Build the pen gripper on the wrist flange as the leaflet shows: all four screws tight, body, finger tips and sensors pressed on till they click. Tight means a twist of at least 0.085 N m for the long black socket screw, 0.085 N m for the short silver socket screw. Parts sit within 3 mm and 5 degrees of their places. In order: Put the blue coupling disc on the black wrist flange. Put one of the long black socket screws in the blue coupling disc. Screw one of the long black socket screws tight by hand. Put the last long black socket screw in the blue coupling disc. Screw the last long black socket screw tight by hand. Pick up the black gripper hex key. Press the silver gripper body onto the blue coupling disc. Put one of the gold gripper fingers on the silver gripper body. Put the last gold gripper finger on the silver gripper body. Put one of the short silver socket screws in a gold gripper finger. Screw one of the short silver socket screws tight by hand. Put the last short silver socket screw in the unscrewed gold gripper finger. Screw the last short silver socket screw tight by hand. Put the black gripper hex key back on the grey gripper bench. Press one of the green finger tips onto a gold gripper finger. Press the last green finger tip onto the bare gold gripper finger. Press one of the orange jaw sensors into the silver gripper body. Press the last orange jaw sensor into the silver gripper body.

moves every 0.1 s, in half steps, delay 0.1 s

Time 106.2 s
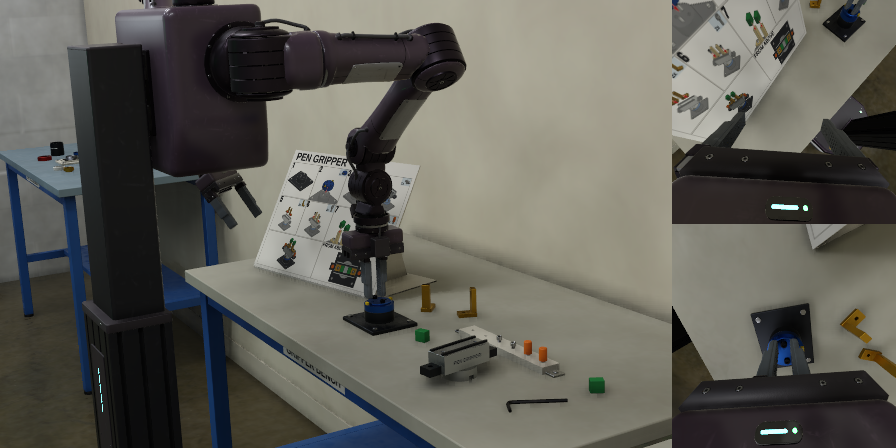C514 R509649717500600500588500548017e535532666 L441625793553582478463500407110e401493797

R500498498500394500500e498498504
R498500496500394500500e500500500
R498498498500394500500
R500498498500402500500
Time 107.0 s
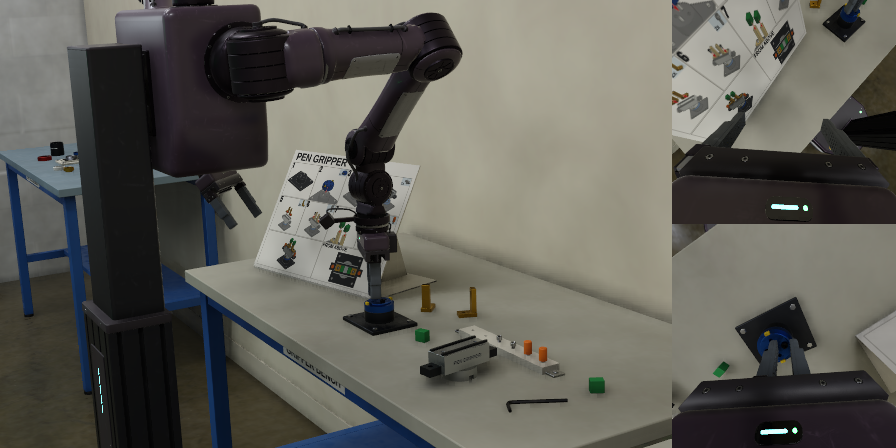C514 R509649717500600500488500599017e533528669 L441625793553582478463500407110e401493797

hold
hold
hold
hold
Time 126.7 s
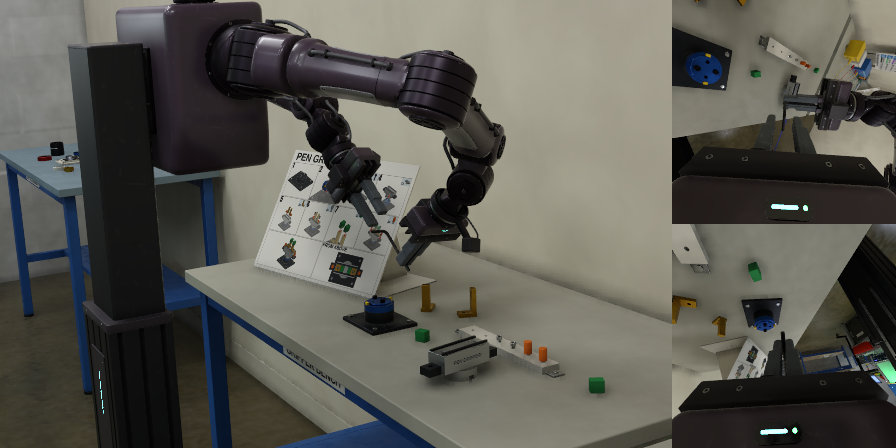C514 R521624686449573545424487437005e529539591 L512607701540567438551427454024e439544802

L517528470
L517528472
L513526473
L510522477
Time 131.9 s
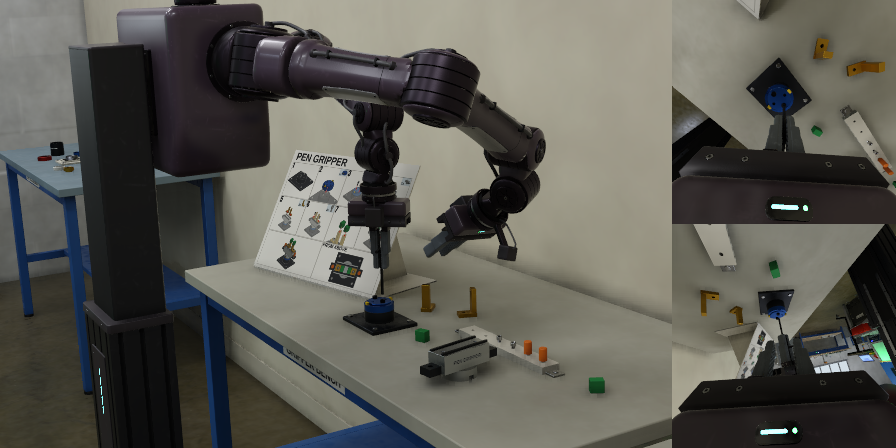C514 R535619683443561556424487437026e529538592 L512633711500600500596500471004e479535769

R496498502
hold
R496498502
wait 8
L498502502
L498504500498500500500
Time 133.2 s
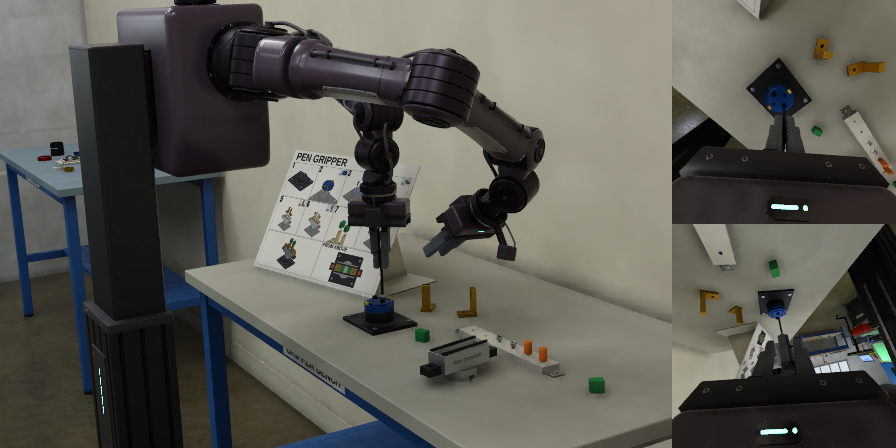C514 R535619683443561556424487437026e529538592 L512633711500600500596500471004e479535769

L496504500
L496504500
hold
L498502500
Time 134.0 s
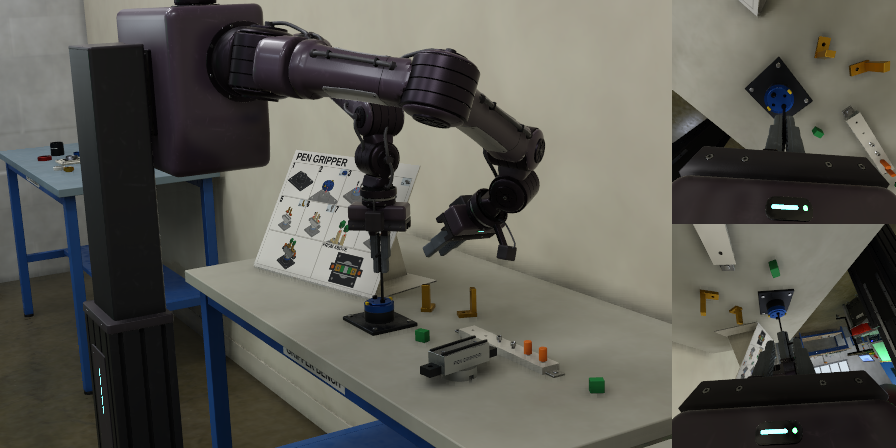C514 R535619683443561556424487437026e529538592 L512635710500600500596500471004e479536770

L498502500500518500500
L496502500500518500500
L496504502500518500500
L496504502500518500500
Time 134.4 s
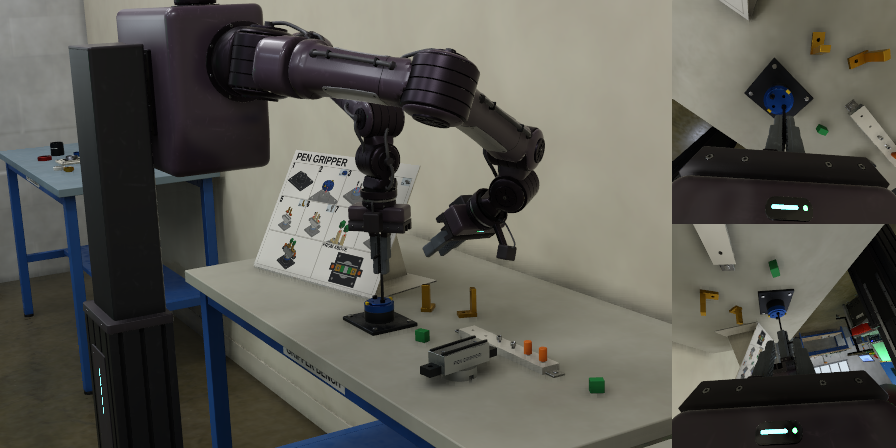C514 R535619683443561556424487437026e529538592 L512636711500600500592500461004e479536769

L496504502500518500500
L496504502500518500500
L498506502500518500500
L498504502500518500500
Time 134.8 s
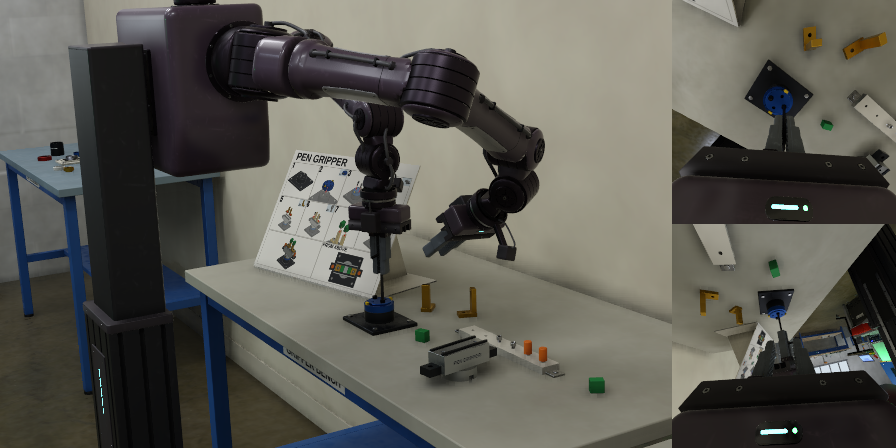C514 R535619683443561556424487437026e529538592 L512636711500600500585500447004e480535769

L496504502500518500500
L496504502500518498500
L496504502500518498500
L498504502500516500500
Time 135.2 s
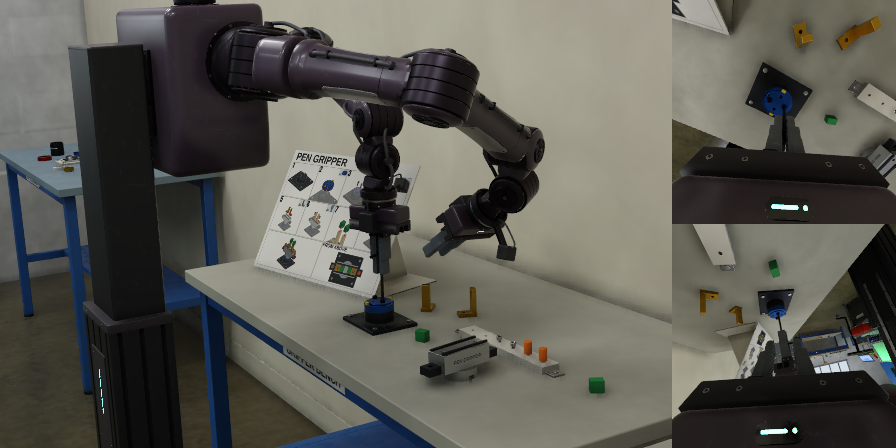C514 R535619683443561556424487437026e529538592 L512636711500600500577500436004e480534768

L498504502500516500500
L496504502500518500500
L496504502500518500500
L496504502500518500500
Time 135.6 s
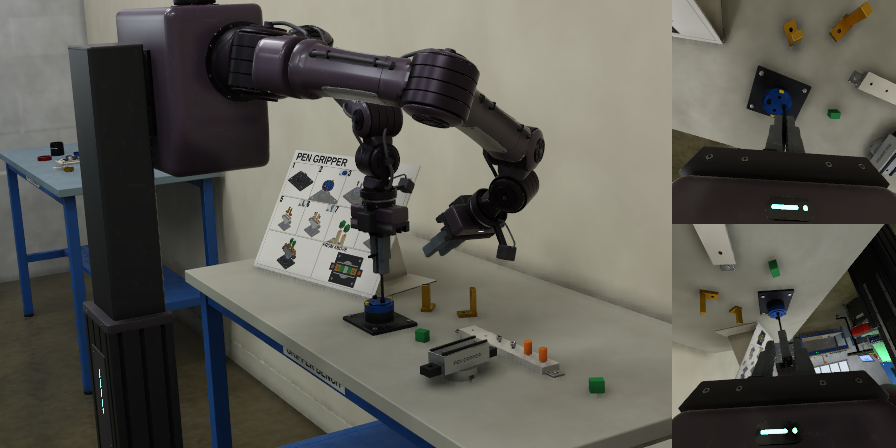C514 R535619683443561556424487437026e529538592 L512636711500600500568500427004e480533768

L496504502500512500500
hold
hold
L496504502500504500500
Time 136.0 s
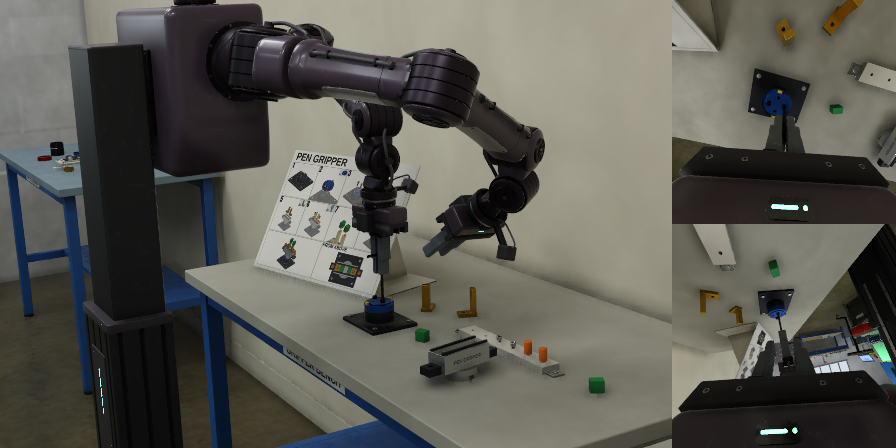C514 R535619683443561556424487437026e529538592 L512636711500600500561500421004e480532768

L496504502500510500500
L496504502500514500500
L496504502500516500500
L496502500500518500500
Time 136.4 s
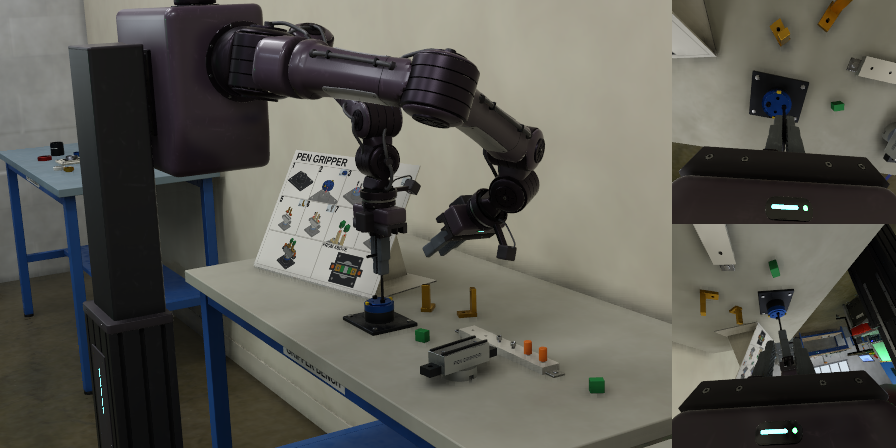C514 R535619683443561556424487437026e529538592 L512636711500600500556500417004e480531768

L496500500500518500500
L496502502500516498500
L496504502500516498500
L498504502500516500500
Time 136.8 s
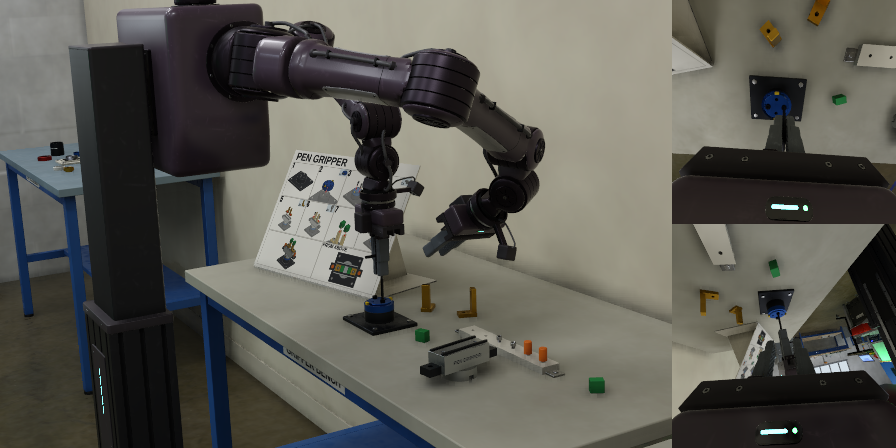C514 R535619683443561556424487437026e529538592 L512636711500600500543500410004e481531767

L498504502500516502500
L498504502500518500500
L498504502500518500500
L498504502500518500500
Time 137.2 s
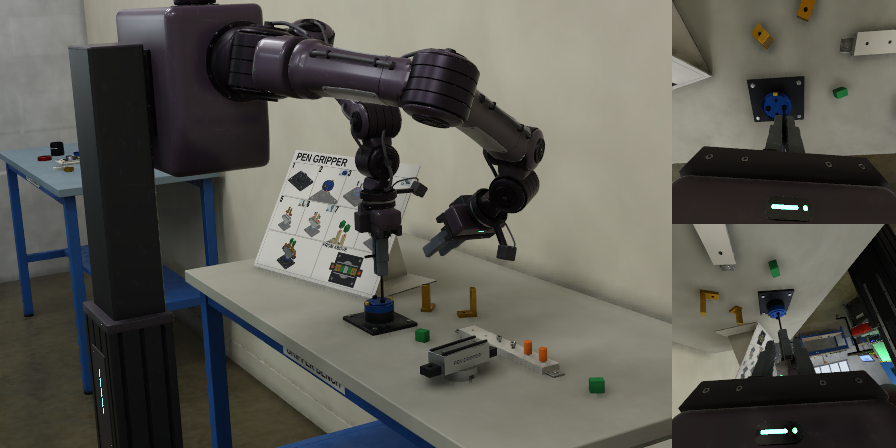C514 R535619683443561556424487437026e529538592 L512636711500600500533500406004e481530767

L498502500500518500500
L498502500500518498500
L498504500498518498500
L498504502498516500500
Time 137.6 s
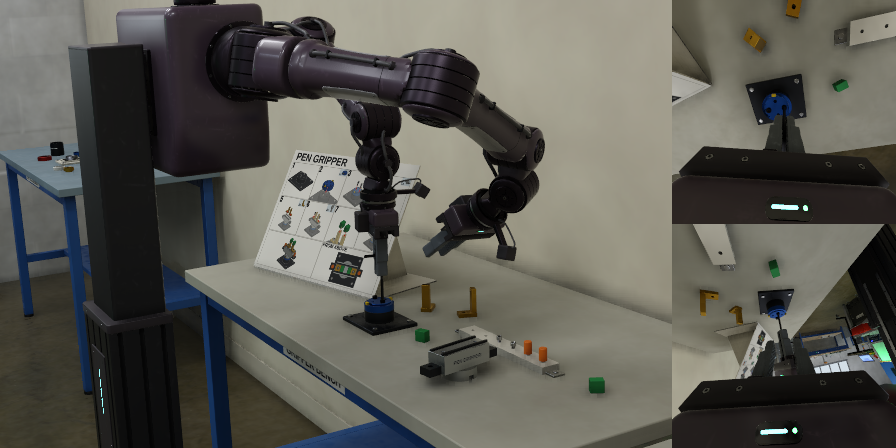C514 R535619683443561556424487437026e529538592 L512636711500600500519500402005e481528766

hold
hold
L498504500500508498500
L498504500500514498500
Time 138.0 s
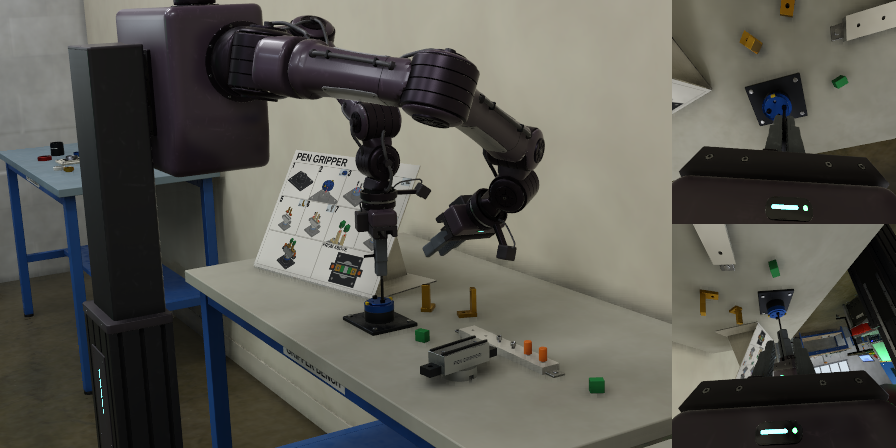C514 R535619683443561556424487437026e529538592 L512636711499600500515500401005e481528766

L498504500498514500500
L498504500498514500500
hold
hold
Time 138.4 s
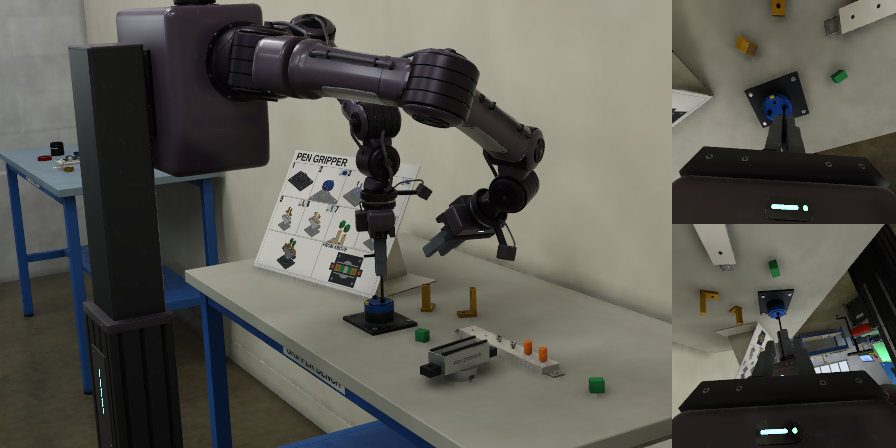C514 R535619683443561556424487437026e529538592 L512636711499600501505501400005e482527765

L498502500498494498500
L498500500498484498500
L498500500498478500500
L496498500498478500500
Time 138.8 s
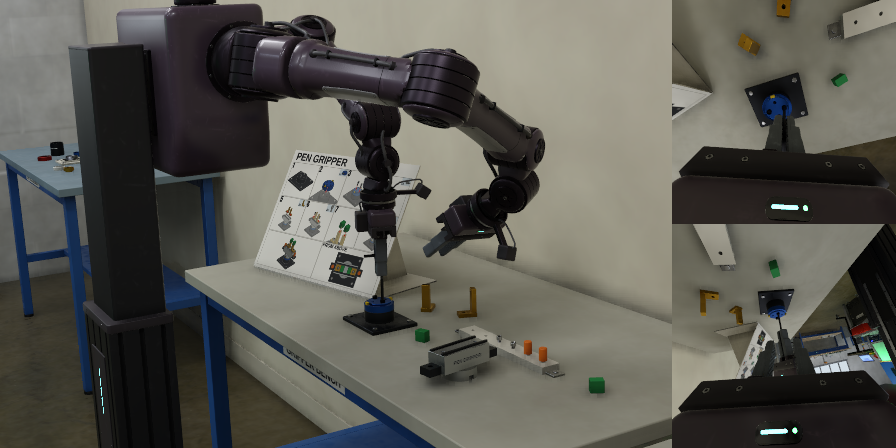C514 R535619683443561556424487437026e529538592 L512636711500600500513500401005e481528765

L496494500
L496488500500494500500
L496480502500486500500
L496478504500474500500
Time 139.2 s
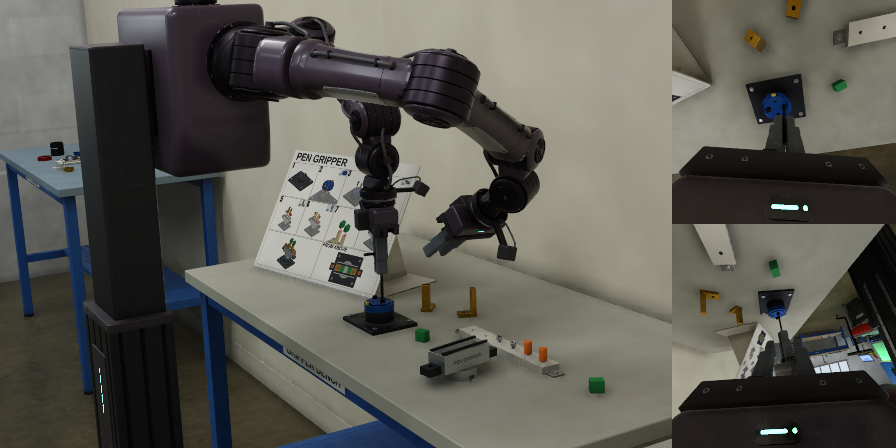C514 R535619683443561556424487437026e529538592 L512635711500600500523500403004e481528766

L495486508500460500500
L493494511500450500500
L491500513500446500500
L491502513502446500500e493512511
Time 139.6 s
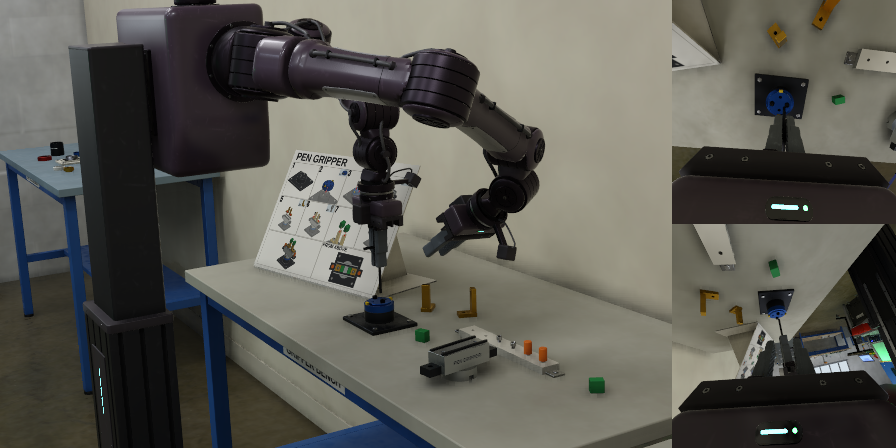C514 R535619683443561556424487437026e529538592 L511632712500600500553500415004e479529770

L491504513502446498500e493510511
L491504513500448498500
L491502513500452500500
L493500511500458500500
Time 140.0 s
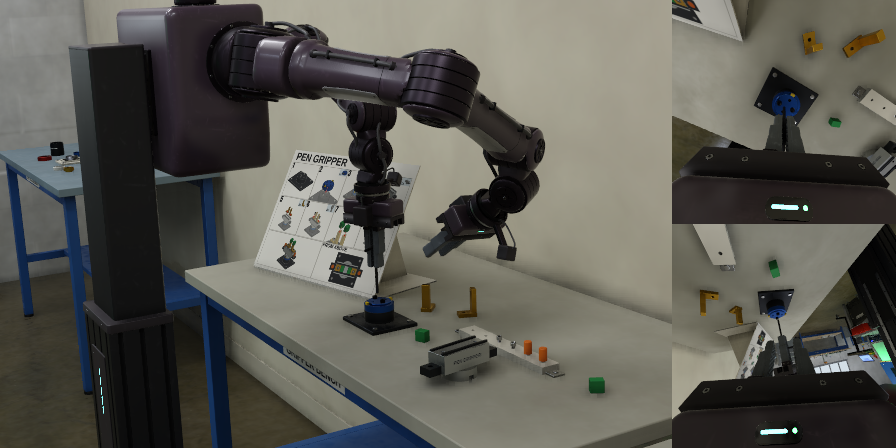C514 R535619683443561556424487437026e529538592 L510633715501600500579500439004e477532773

L493500509500470500500
L493500507500482500500
L496498504500490500500
L498498502
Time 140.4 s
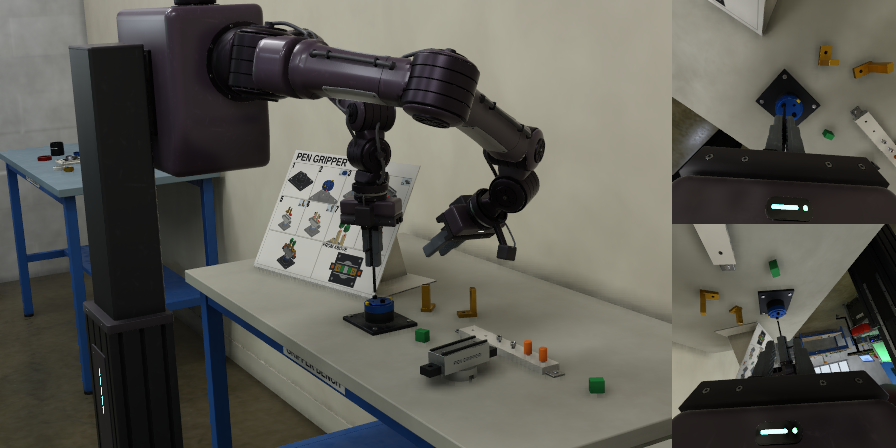C514 R535619683443561556424487437026e529538592 L509634717500600500592500461004e476534775

hold
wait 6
L496500502
L496502502
L496504502
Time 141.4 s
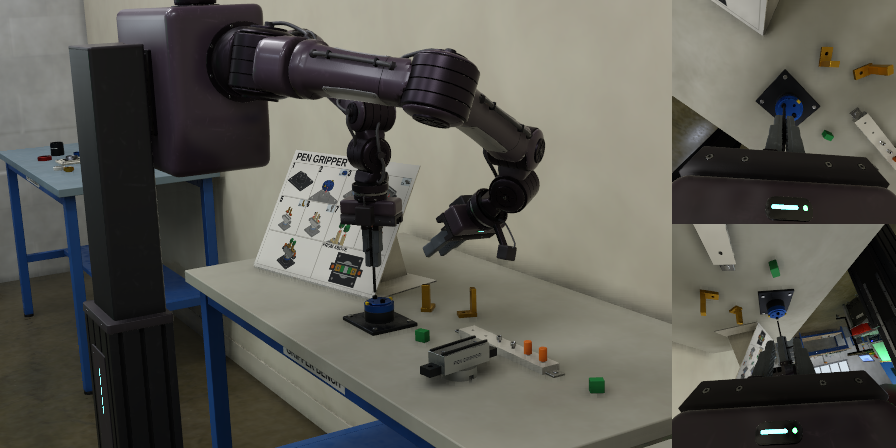C514 R535619683443561556424487437026e529538592 L509634717500600500592500461004e476535775

L496504502
L496506502
L498506500
L498504500
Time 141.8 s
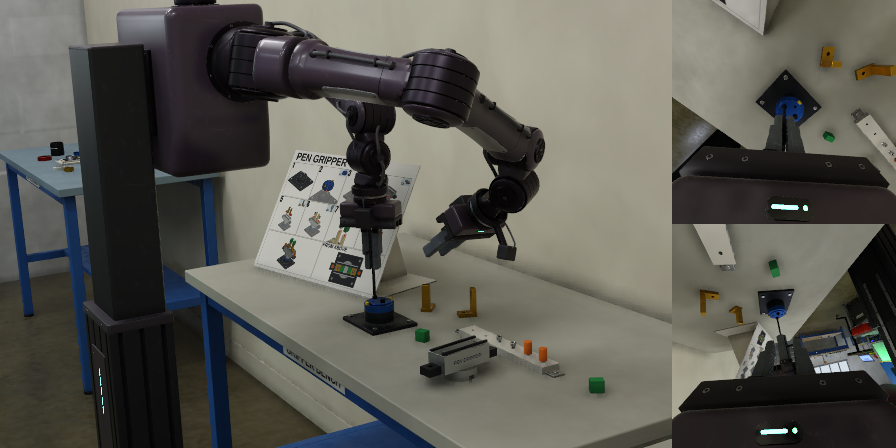C514 R535619683443561556424487437026e529538592 L509635717500600500592500462004e475535775

L496504502500506500500
L496504502500514500500
L496504502500516500500
L496504502500518500500
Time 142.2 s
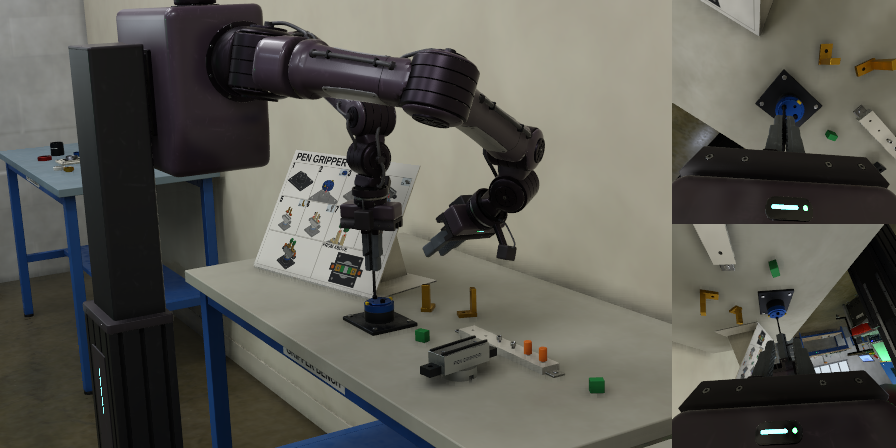C514 R535619683443561556424487437026e529538592 L509636717500600500590500456004e476535775

L496506502500518500500
L496504502500518500500
L496504502500518500500
L496504502500518500500
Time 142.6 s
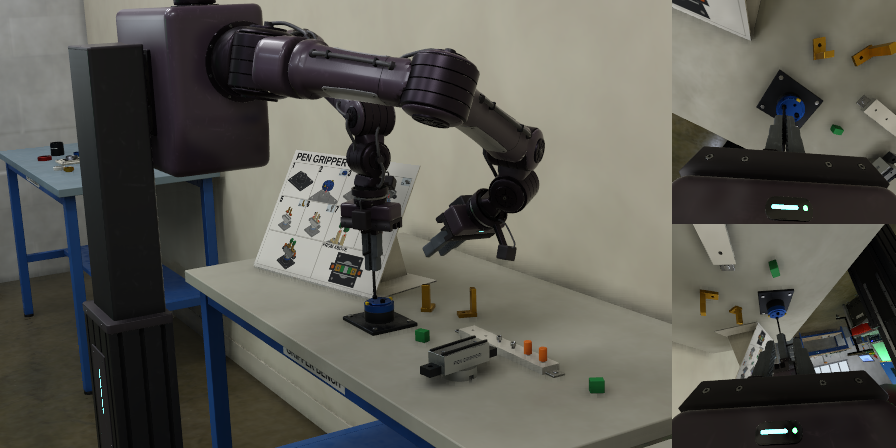C514 R535619683443561556424487437026e529538592 L509636717500600500583500444004e476534775

L496504502500518500500
L496504502500518500500
L496504502500518500500
L496504502500518500500
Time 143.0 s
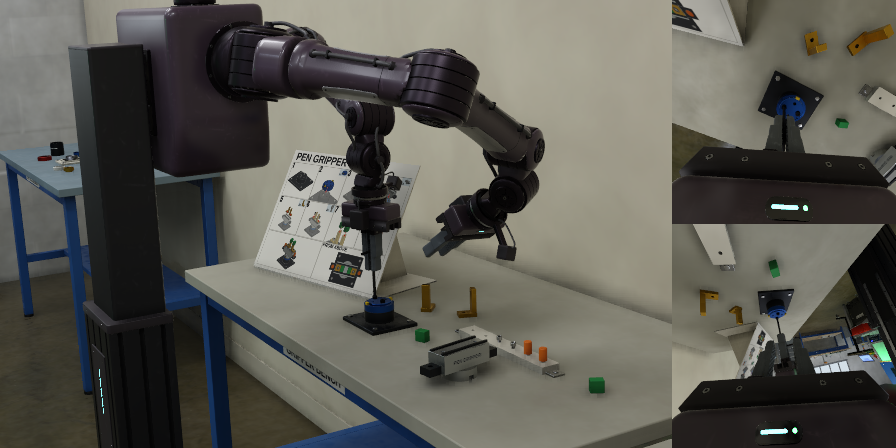C514 R535619683443561556424487437026e529538592 L509636717501600500575500433004e476534775

L496504502500518500500
L496502502500518500500
L496504502500518500500
L496504502500518500500
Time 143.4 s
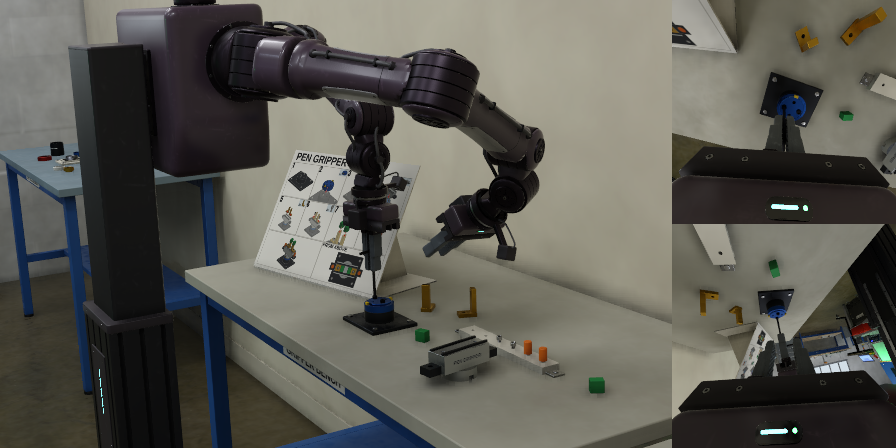C514 R535619683443561556424487437026e529538592 L509636717501600500565500424004e476533775

L496504502500518500500
L496504502500518500500
L496504502500512500500
hold
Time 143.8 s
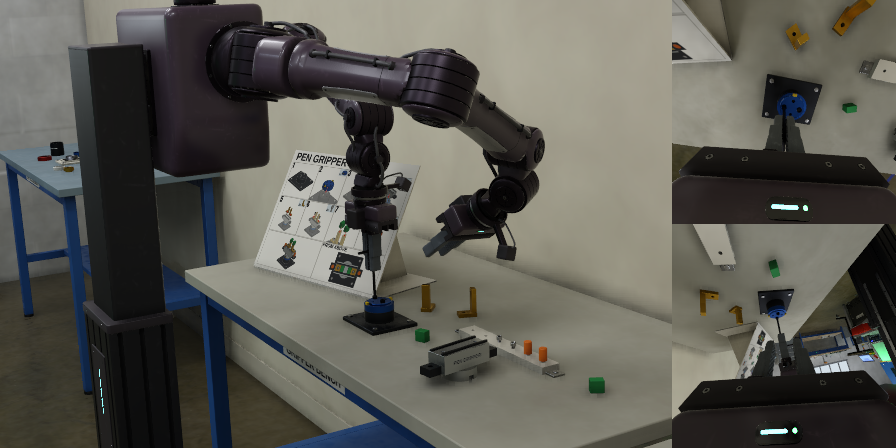C514 R535619683443561556424487437026e529538592 L509636717501600500555499416004e476532774

hold
L496504500500504500500
L496504500500510500500
L496504502500516500500
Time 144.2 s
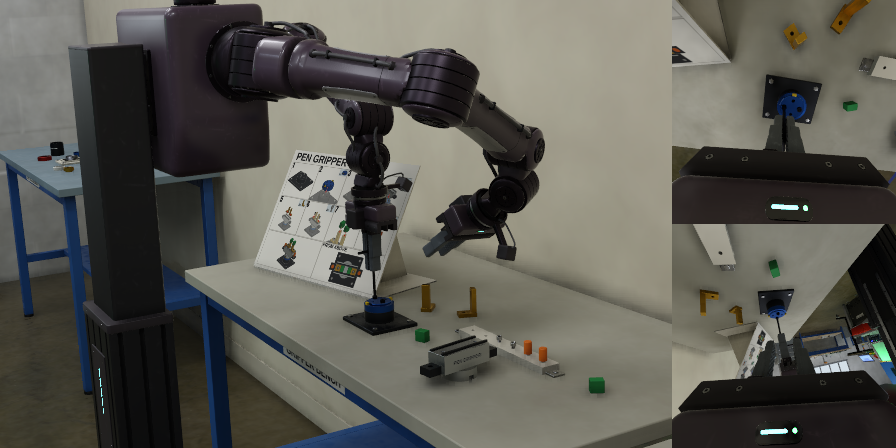C514 R535619683443561556424487437026e529538592 L509636717501600500552499415004e476531774

L496504502500518500500
L496504502500518500500
L496504502500520500500
L496504502500520500500
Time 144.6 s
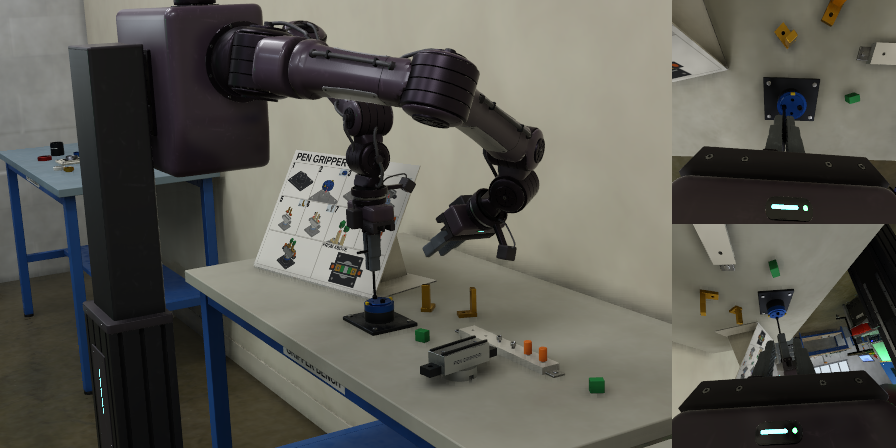C514 R535619683443561556424487437026e529538592 L509636717501600500540499408004e477530774

L496504502500518500500
L496500502500518500500
L496500502502518500500
L496502500502518500500
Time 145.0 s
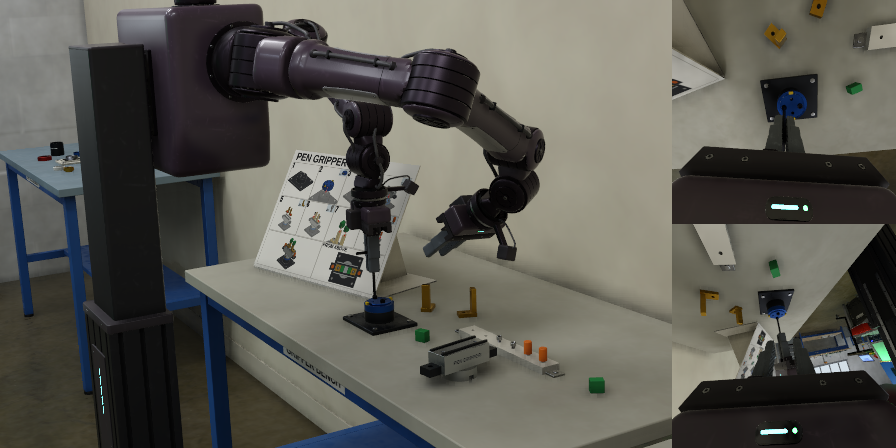C514 R535619683443561556424487437026e529538592 L509636717501600499527499404004e477530774

L496504502500518500500
L496504502500518500500
L496504502500518500500
L496504502500520500500
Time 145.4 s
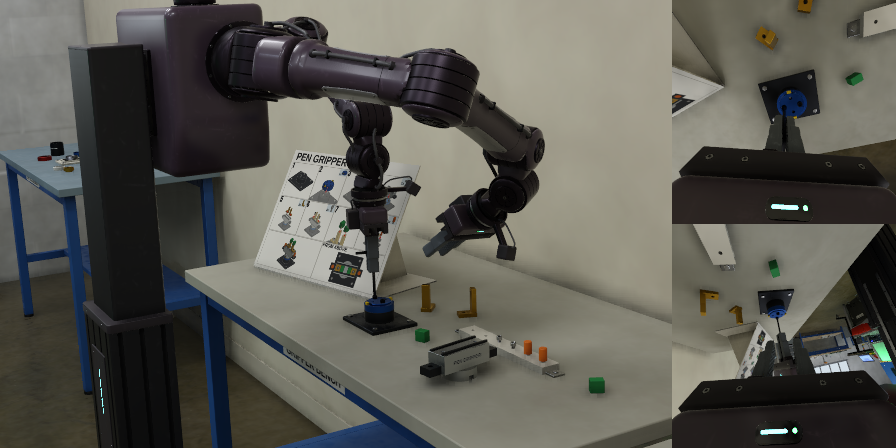C514 R535619683443561556424487437026e529538592 L509636717501600500514500401004e477528773

L496504502500520500500
L496504502500516500500
hold
hold
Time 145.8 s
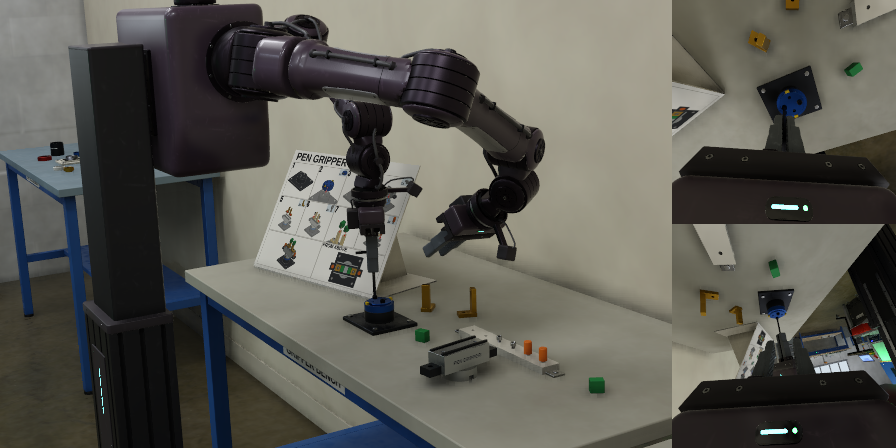C514 R535619683443561556424487437026e529538592 L509636718501600500502500400005e478527772

hold
L496504500498506500500
L496502500500512500500
L496502502500514500500
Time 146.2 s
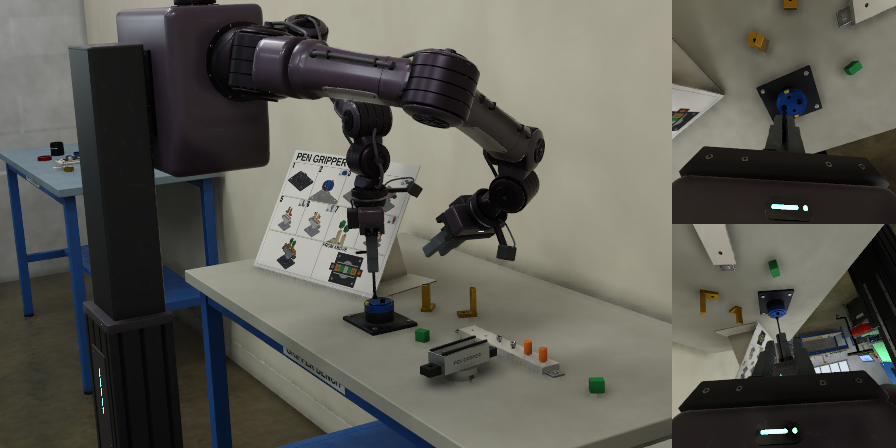C514 R535619683443561556424487437026e529538592 L509636718500600500499500400005e478527772

L496502502498514500500
L496504502498514500500
L496504500500514500500
hold
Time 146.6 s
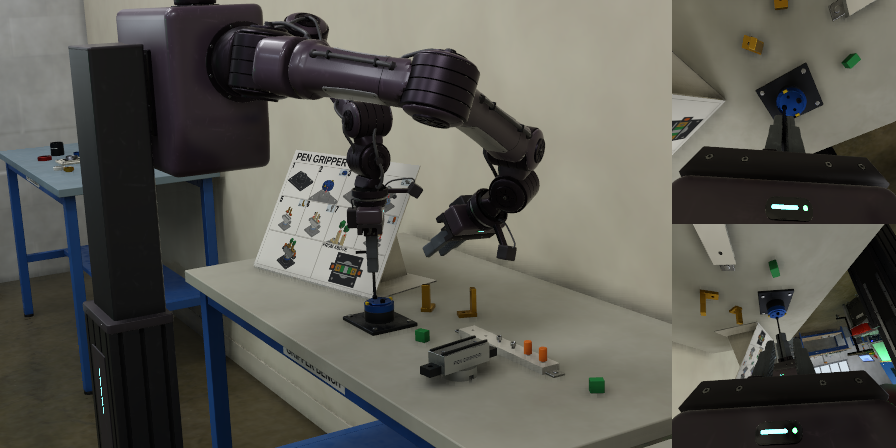C514 R535619683443561556424487437026e529538592 L509636718500600500490500401005e478527772

hold
L496502500498492500500
L496500500498484500500
L496500502498480500500
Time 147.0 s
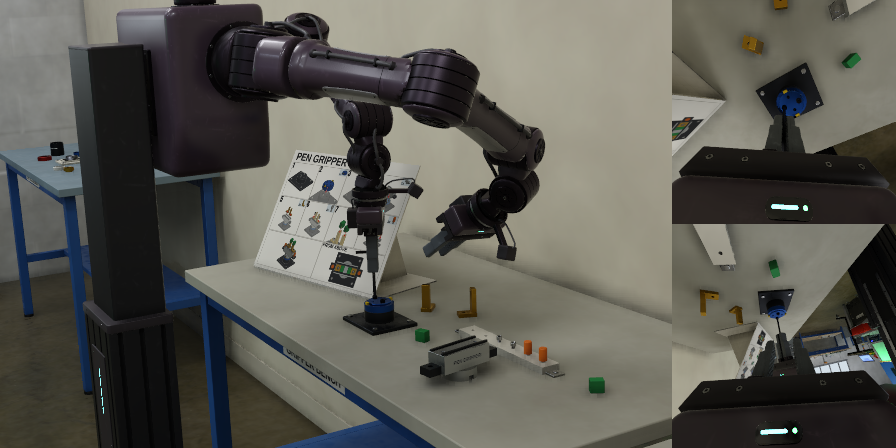C514 R535619683443561556424487437026e529538592 L509636718500600500493500400005e478527772

L496496502500478500500
L496492500500486500500
L496484502500496498500
L491466507500502496500
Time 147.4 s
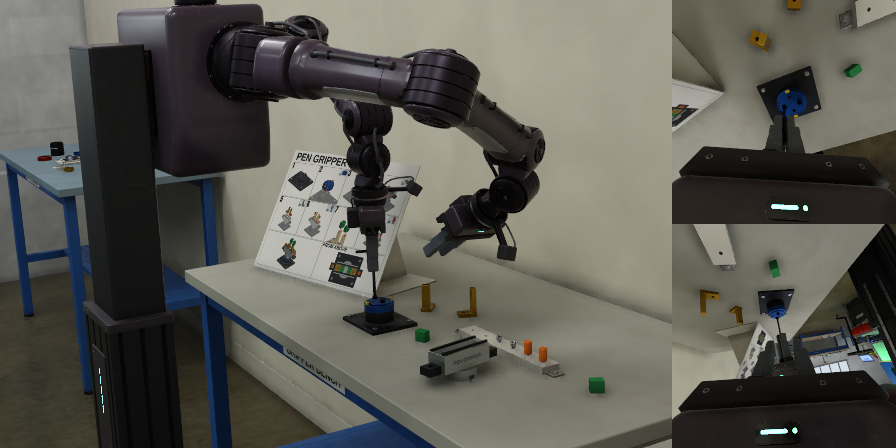C514 R535619683443561556424487437026e529538592 L509636717500600500505500400004e477528773

L484456518501504494500
L468466539499508490500
L452486559499512486500
L440502570500514484500e432486569
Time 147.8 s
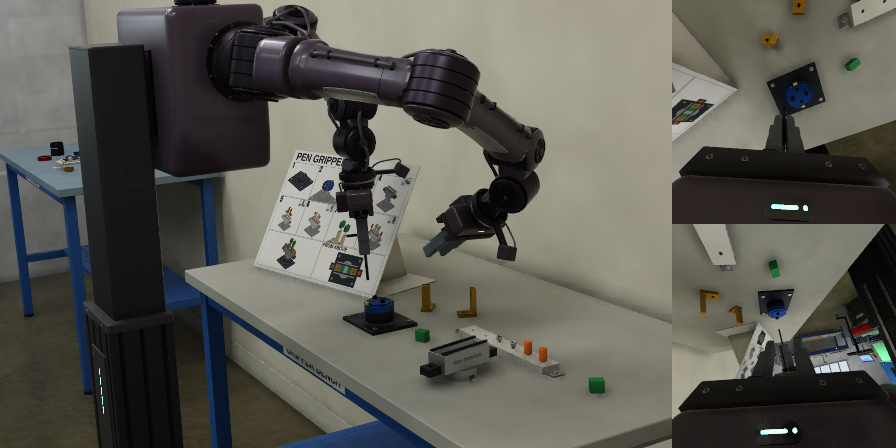C514 R535619683443561556424487437026e529538592 L504628724507600500500500400004e472522780

L438514570500512484500e422492570
L439518568498510484500e410508569
L441520566497512486500e386536575
L441520566497512486500e352554573
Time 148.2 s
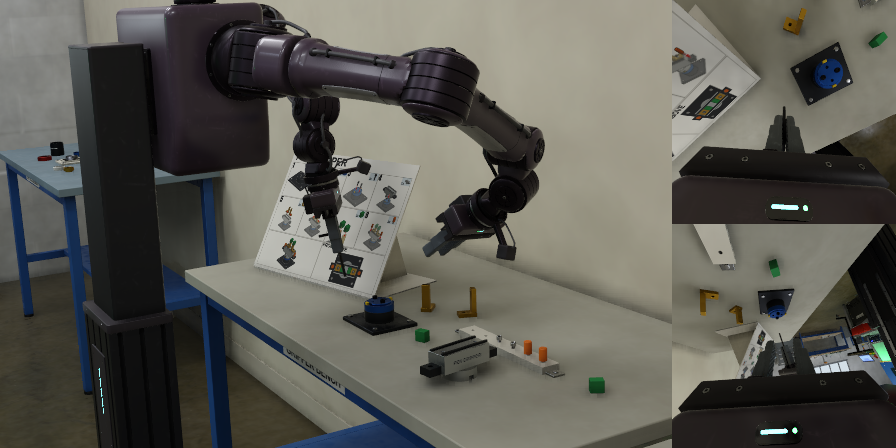C514 R535619683443561556424487437026e529538592 L491631739519598498490499400004e454521795

R496498500500500500540 L439520568497510486500e325560556
R496502496500498496540 L439516568497510486500e311548535
R495506487503496490540 L441514566499510486500e316534507
R495512471506492479539 L450510559499508490500
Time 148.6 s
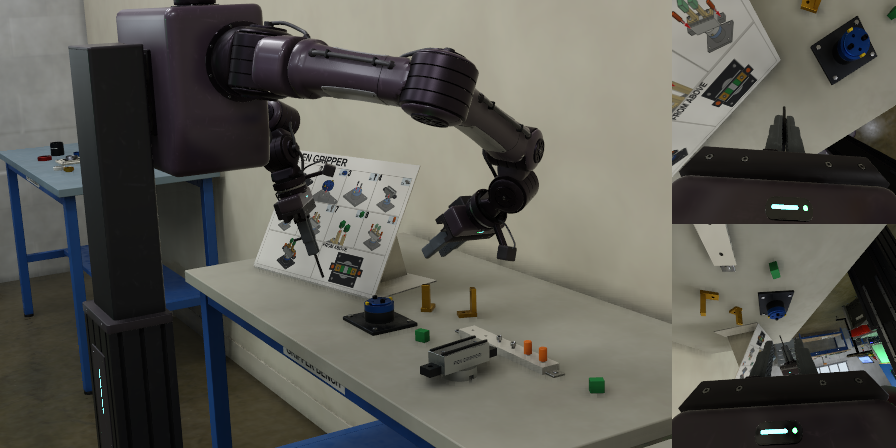C514 R535620683444562555424489436037e529538592 L478635754529596494482499402004e417533808

R495522455508486465500 L459506548499506492500
R497524447509480455500 L473504529
R497522447509476451500 L482502518500502498500
R497522451507476448500 L491500511
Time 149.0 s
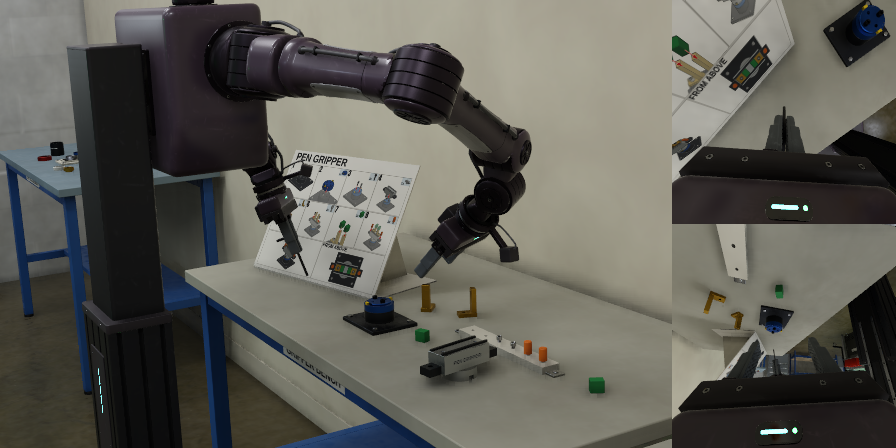C514 R534624673457572554433514427069e524536584 L470637763533594492478499402004e392534804

R495520453505474450500 L495500506
R495518453503472450500
R495516453501472450500
R495514453499472450500
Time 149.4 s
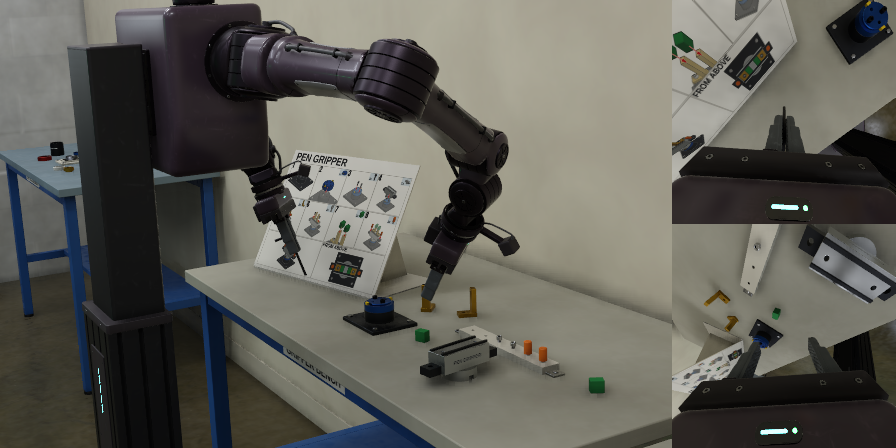C514 R533628664474582550456536418069e514534575 L469637764533594492478499402004e389534803

R495514453497472451500
R495514453495470451500
R497514455493468453500
R496512457491468453500
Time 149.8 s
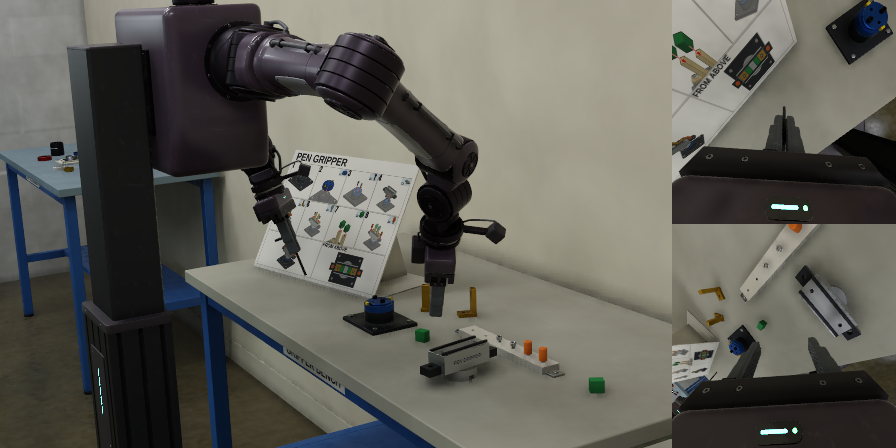C514 R533632654496589545491545411069e502531567 L469637764533594492478499402004e389534803

R496514457489470453500
R498516460487470454500
R500516462485468454500e467492487
R504518466482468456500e475494491
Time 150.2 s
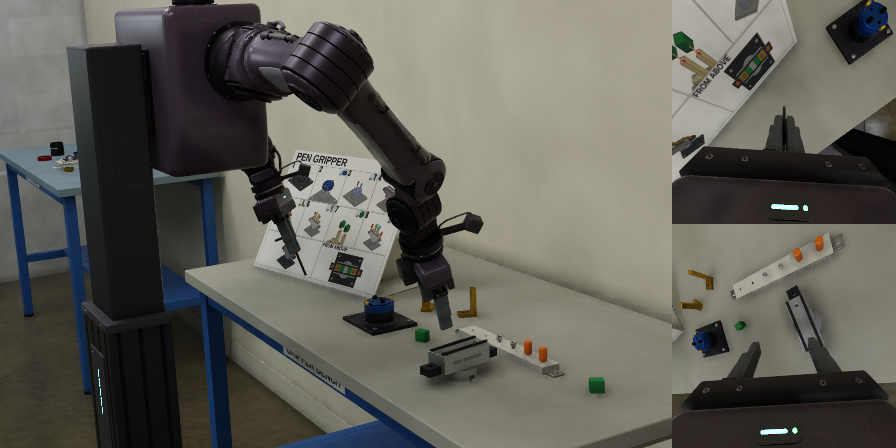C514 R533636643521590538531531410069e493528563 L469637764533594492478499402004e389534803

R507520471482472458500
R508522479484476464500
R509522489485480472500e533506513
R508520497490488483500
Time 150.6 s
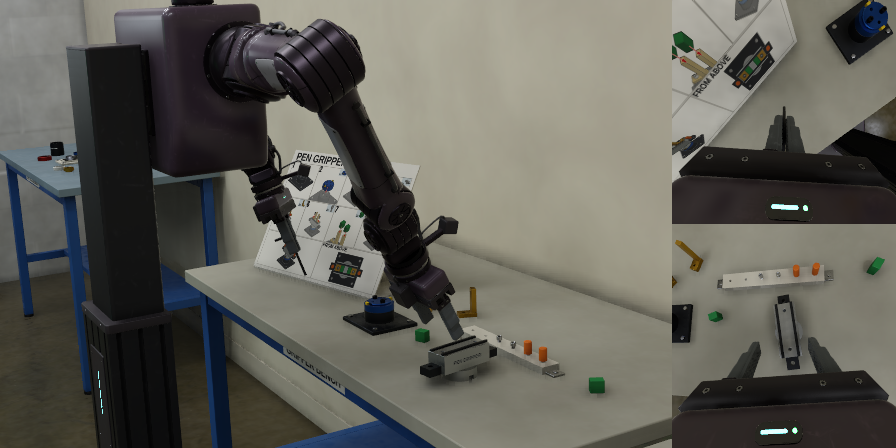C514 R534641638539586533555506417069e490527562 L469637764533594492478499402004e389534803

R508518503495494491500
R504510502498498496500
R500502502
hold
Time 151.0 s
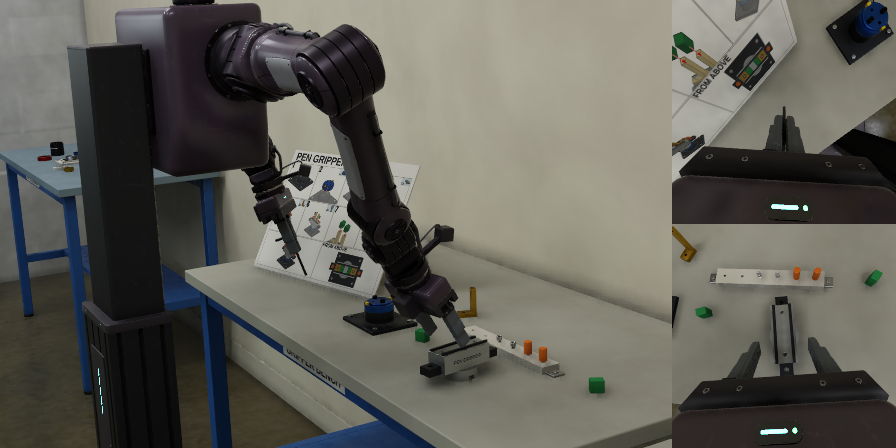C514 R536644638543585531559500419069e496529564 L469637764533594492478499402004e390533803

R498498500
hold
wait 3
R500500498
hold
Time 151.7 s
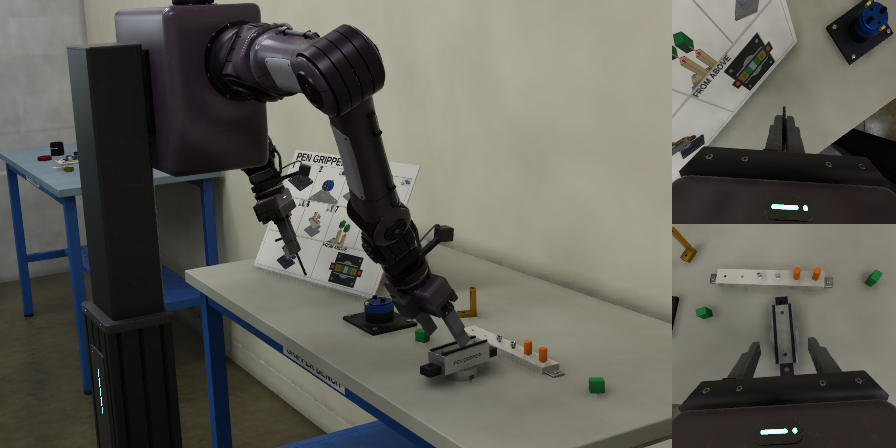C514 R536644638543585531559500419069e496529564 L469637764533594492478499402004e389533803

hold
hold
R502508502
R507518507
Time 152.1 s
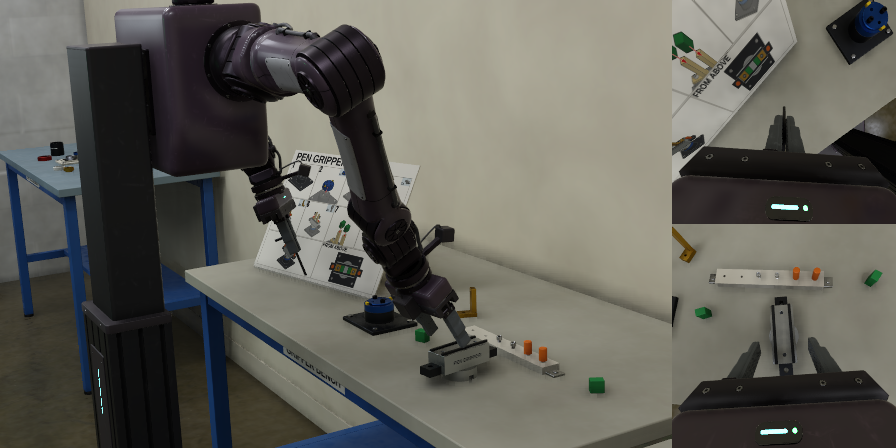C514 R536644638543585531559500419069e496529564 L469637764533594492478499402004e389533803

R515530512
R521538514
R517536512
R511526509
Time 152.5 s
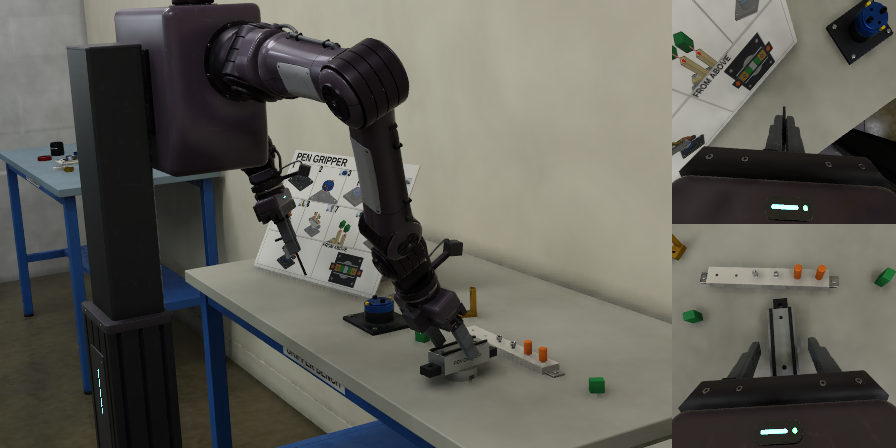C514 R540651641543585531559500419069e504533568 L469637764533594492478499402004e389533803

R504512504
R500504502500500498460
R498500500500500498460
R498498500500500500460
